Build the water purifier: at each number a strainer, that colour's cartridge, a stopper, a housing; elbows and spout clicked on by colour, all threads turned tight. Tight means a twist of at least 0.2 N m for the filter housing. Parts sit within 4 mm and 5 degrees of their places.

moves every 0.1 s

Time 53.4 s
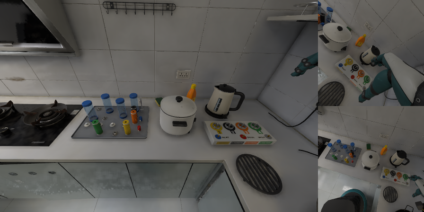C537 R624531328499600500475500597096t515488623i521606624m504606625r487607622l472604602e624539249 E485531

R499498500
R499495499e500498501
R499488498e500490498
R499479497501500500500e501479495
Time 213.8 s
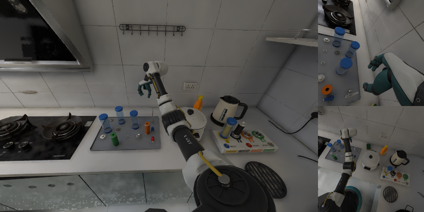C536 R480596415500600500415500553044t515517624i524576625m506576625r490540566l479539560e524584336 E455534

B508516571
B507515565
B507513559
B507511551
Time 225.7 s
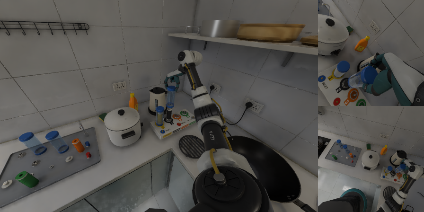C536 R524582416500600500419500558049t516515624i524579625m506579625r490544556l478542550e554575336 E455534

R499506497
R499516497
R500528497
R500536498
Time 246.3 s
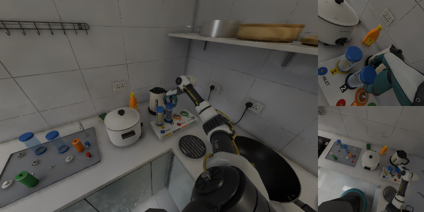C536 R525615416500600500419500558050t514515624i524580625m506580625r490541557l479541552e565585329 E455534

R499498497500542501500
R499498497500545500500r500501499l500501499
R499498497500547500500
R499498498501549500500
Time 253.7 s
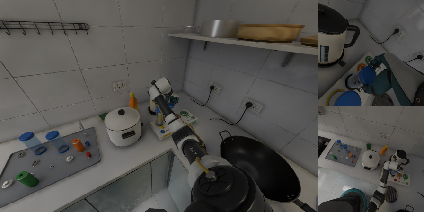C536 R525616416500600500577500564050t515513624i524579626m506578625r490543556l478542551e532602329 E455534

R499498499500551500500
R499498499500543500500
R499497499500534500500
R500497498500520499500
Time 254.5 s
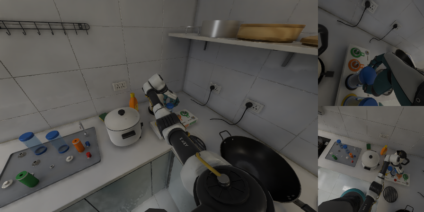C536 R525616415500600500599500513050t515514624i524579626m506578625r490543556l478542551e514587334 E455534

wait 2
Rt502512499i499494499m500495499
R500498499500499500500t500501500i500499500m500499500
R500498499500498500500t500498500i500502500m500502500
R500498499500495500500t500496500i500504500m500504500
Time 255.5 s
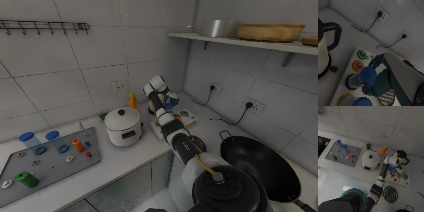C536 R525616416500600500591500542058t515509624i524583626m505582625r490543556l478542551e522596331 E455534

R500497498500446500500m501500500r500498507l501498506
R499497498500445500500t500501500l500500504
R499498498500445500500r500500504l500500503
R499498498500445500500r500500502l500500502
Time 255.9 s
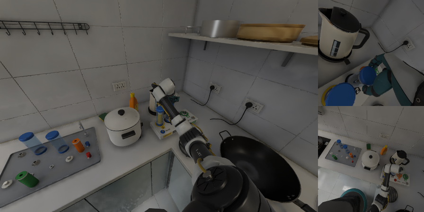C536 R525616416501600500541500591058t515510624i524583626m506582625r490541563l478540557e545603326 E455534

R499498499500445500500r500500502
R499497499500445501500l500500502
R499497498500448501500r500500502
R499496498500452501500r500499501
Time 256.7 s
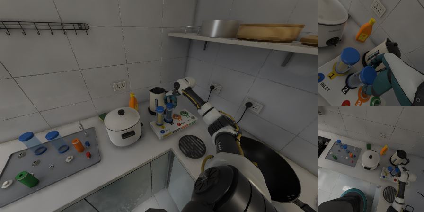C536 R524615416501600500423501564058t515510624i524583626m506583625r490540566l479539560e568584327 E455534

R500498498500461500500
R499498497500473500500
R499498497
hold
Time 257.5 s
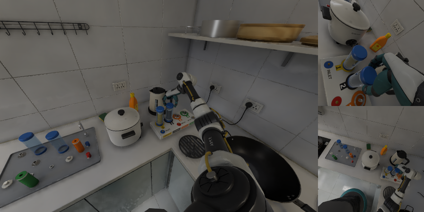C536 R524616416500600500405500531057t515510624i524582626m506583625r490540566l479539560e556584333 E455534

R500498499501486500500
R500498498500481500500t500505500i500500499m500499500
R501498498500481500500i500499500m500499500
R500498497500483500500t500511499i500495499m500495498r500501498l500500498
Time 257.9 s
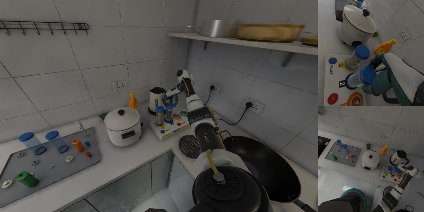C536 R525616416500600500401500511053t516514624i524582625m506581626r490540566l479539560e546578338 E455534

R499498496500489500500t500517498i499489500m500490498r500500497
R499498495500494499500t500519497i499488499m500489498l501500497
Rt500521497i499488499r500500497
R501498496500503499500m500490498r500500497l501501497
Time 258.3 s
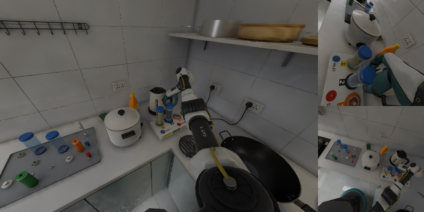C536 R524616416500600500400500500050t515515624i524580626m506579625r490540563l479539557e539570340 E455534

R501498497500510500500
R501498496501515500500r500500497l500500498
R500498496501517500500l500500498
R500498496500523500500t502520496r500501497l500500498
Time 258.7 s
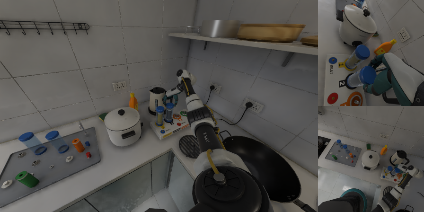C536 R524616416501600501401500516050t513515624i524580626m507580625r491540559l479540554e549580336 E455534

R500498497500530500500
R500498496500535500500t504520496l500501498
R499498496500538501500r499501498
R499498496500541501500
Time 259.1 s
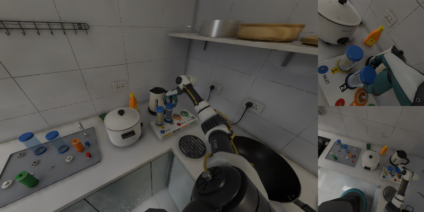C536 R525616416501600500417501555050t514515624i524580626m506580625r490541557l479541552e565585328 E455534

R498498497501543501500
R498498497501544500500r500502499l500501499
R498498497500546501500
R498498498500550501500
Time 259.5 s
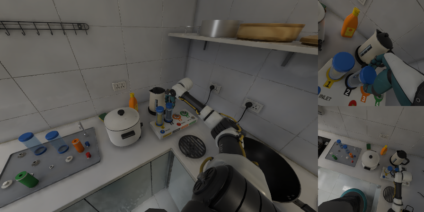C536 R524616416500600500460500592050t514515624i524580626m506580625r490543556l478542551e572586324 E455534

R499498498500554501500
R499498498501557500500
R499498499500557500500
R498498499500558500500
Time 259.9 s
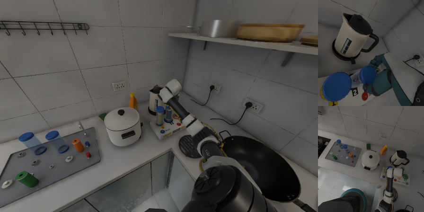C536 R525616416499600501530500595050t515514624i524580626m507579625r490543556l478542551e551601326 E455534

R499498499500558500500
R499498499500556499500
R499497499500553499500t504522496
R499497499500548499500
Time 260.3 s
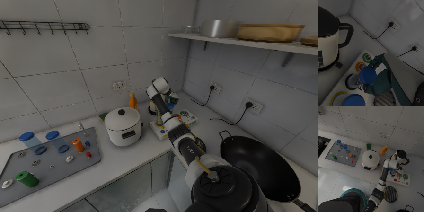C536 R525616416499600500585500552050t514514624i524579626m506578625r490543556l478542551e525599331 E455534

R499497499500540499500
R499497499500528500500
R500497499500515500500
hold
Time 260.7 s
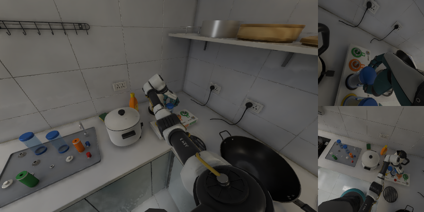C536 R525616415500600500599500514050t514514624i524579626m506579625r490543556l478542551e514588334 E455534

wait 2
Rt503513499i499494499m500495499
Rt501502500i500499500m500499500
R500497499500498500500t500498500i500502500m500502500
R500497499500495500500t500497500i500504500m500504500
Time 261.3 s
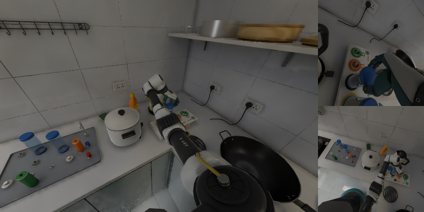C536 R525616416500600500599500515054t514511624i524580626m506580625r490543556l478542551e514587334 E455534

R500497499500486500500
R500498498500475500500i500502500
R500498498500461500500
R500498498500452500500t501500500r500499502l500499501
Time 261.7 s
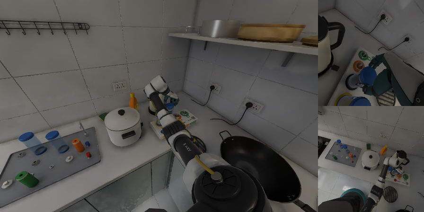C536 R525616416500600500587500550058t514510624i524583626m506583625r490543556l478542551e521596331 E455534

R500497498501446500500r500498506l500498505
R500497498501445500500r500498505l500498504
R500497498500445500500r500500505l501499506
R499498498500445500500r500499505
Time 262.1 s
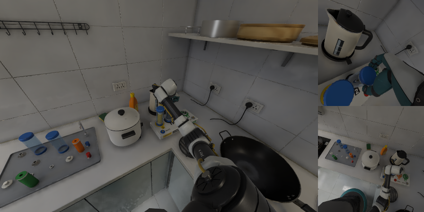C536 R525616416501600500532499595058t515510624i524583626m506583625r490541562l478539556e545603326 E455534

R499498498500445500500t500501500r500499505l501500504
R498498498500446500500l500500502
R499497499499449501500
R499496499499452501500l500500501
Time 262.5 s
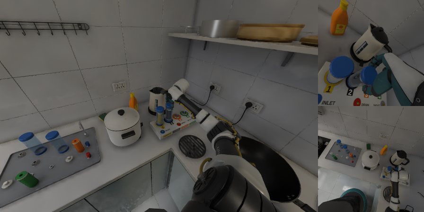C536 R524616415502600500464501593058t515511624i524583626m506583625r490540566l478539559e569590324 E455534

R500496500500454501500
R501497500500456501500m500499500
R501497501500457501500
R501498500500458501500
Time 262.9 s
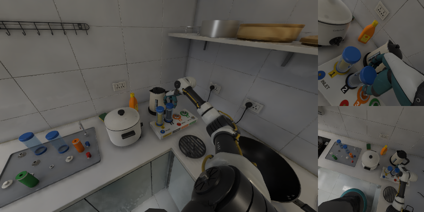C536 R524616416501600500419500558057t515511624i524583626m506583625r490540566l479539560e568585327 E455534

R499498499500461501500
R499498498500473500500
R498498497
hold
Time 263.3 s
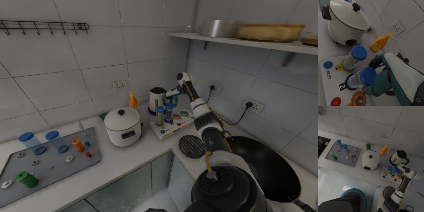C536 R524616416500600500405500531057t515511624i524583626m506583625r490540566l479539560e556584333 E455534

hold
Rt501500500
hold
R500498498500499500500t500505500i500495500m500495500
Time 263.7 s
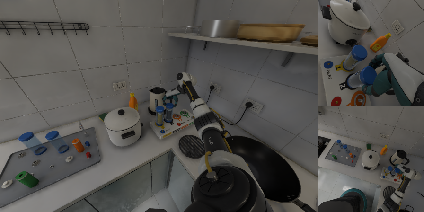C536 R524616416500600500405500531057t515511624i524583626m506583625r490540566l479539560e556584333 E455534

R500498498500493500500
R501498498500487500500t500505500m500495500
R500498498501483500500t500503500i500498500m500498500
R501498498501482500500t500511499i500495499m500495499r500500498l500500498
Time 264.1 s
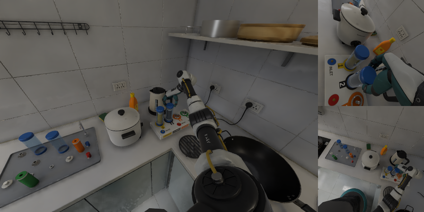C536 R524616416500600501401500515052t516513624i524580626m506580626r490540566l479539560e549581336 E455534

R500498498500483500500t500519498i499491499m500491498r500500497
R500498497500488500500t499520497i499489499m500490498l501500497
R499498496500493499500t498520496i499488498m500488497r500500497
Rr500500497l501501498
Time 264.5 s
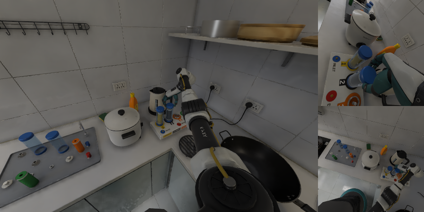C536 R524616416500600500400500500050t517515624i524580625m506580625r490540562l479539557e539571340 E455534

R501498497500503500500l501500498
R501498497501509500500i499489499r500500497l500500498
R501498497501514500500
R500498497500517500500r500500497l500500498
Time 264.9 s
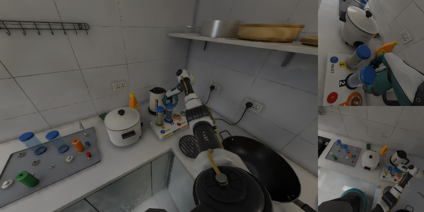C536 R524616416500600501401500512050t515515624i525579625m507580625r490540560l479540554e545578338 E455534

R501498497500523500500
R500498497500530500500r500501498l500501498
R500498497501535500500
R500498497500538501500
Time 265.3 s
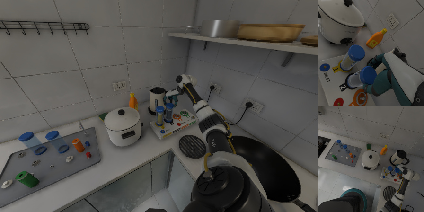C536 R524616416501600501413500549050t515515624i525579625m507580625r491541557l479541552e561585331 E455534

R499498497500541501500t501521497r499501499l500501499
R499498497500544501500
R499498497501545500500
R499498498501546500500t503521497r500502499
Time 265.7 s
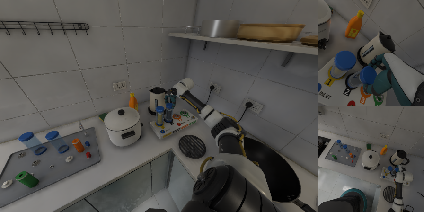C536 R524616416501600500453500588050t514515624i525579625m507580625r490541557l478541552e572585325 E455534

R499498498501548500500
R499498498500551501500
R500498499500555501500
R500498499500556500500
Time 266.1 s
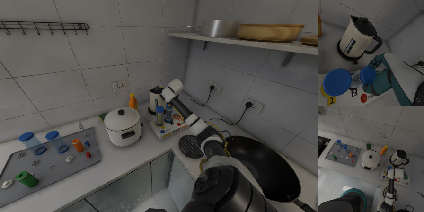C536 R524616416499600500519500598050t515514625i524579625m507579625r490543556l478541551e559598325 E455534

R500498498500556499500
R500498498500555499500
R499498498500548499500
R500498498500537499500
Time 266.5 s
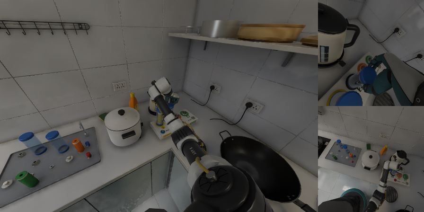C536 R524616416500600500576500565050t513514624i525579625m507579625r490543556l478541551e532602329 E455534

R500498498500531499500
R501497498501530500500t506522496
R500497498500529500500
R501498497500525500500
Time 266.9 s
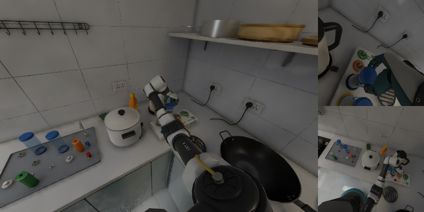C536 R524616416500600500594500533049t511515624i525578625m507580625r490543556l478541551e520595332 E455534

R500498497500521499500t510522496i497491498
R501498497500517499500
R501497497500512500500t514522496
R501497497
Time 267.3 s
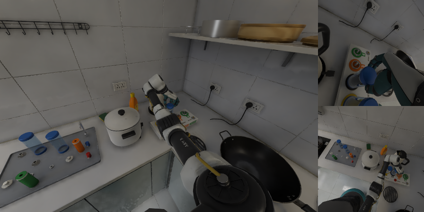C536 R525616415500600500599500515049t508515624i525579625m507579625r490543556l478541551e515588334 E455534

Rt517522497i497490499
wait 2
Rt511514498i498493499m499493498
R500496499t502503500i500498500m500498500
R500495499t500498500i500502500m500502500
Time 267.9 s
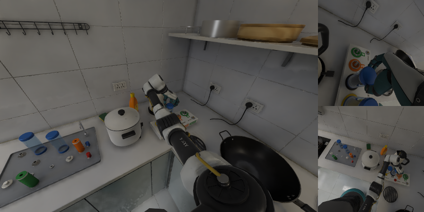C536 R524616416500600500599500514050t508514624i525579625m507579625r490543556l478541551e514588334 E455534

R499493499t500497500i500504500m500504500
R495484498t501496500i500505500m500505500
R490476497500499500500i500503500
R484475496500490500500t501497500m500501500r500499501l500499501
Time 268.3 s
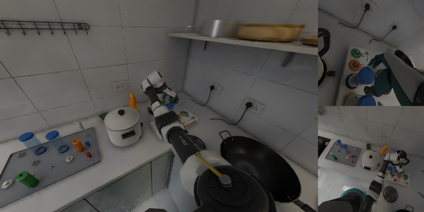C536 R522610415500600501599500515059t509510624i525583625m507584625r490543556l478541551e512585335 E455534

R480480496500480500500t503499500i499500500r500500503l500499504
R474484495500473500500t504500500m499499500r500499504l500499503
R469485496500470500500t504501500r500498507l501498504
R465485495500470500500t503501500l501498503
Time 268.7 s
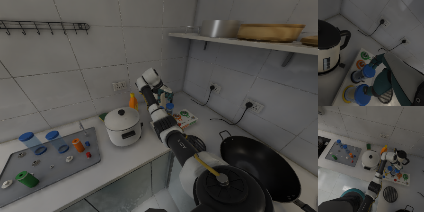C536 R512604415500600500588500548059t513510624i524583625m506583625r490541562l478539556e511590333 E455534

R464485495500470500500t502501500r500500503l501499503
R463484496500470500500r500500502
R465485496500470500500r500500502l500500502
R470487496500475500500
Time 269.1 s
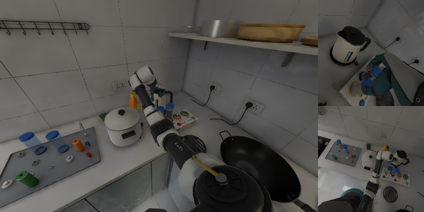C536 R498599414500600500563500578058t514510624i524583625m506583625r490541565l479539558e508593330 E455534

R478490496500481500500
R487494497500489500500r500500501
hold
R499498499
